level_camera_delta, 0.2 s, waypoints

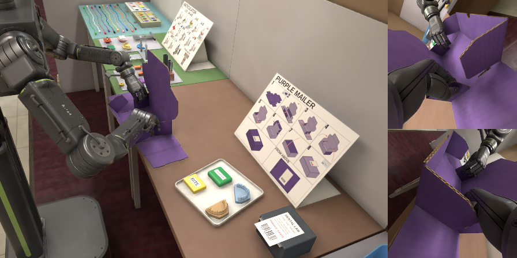R -120 787 1018, 33 92 20, -26 -12 96, 0, tips 9 49 99, 17 38 102, 3 55 108, -10 56 102, -21 36 90. L -207 767 1225, 22 98 4, -54 8 84, 0, tips 13 -33 104, 17 -42 105, 4 -44 105, -10 -47 102, -24 -48 92. Base. Camera 807, 4 59 80, 100 -6 0

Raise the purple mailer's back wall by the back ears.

R501510499496500502500t506507495i500496498m501483493r501495499l498505502 L501501501500500500501t504472485i499519491m500508496r501504498l501503499 B500500500
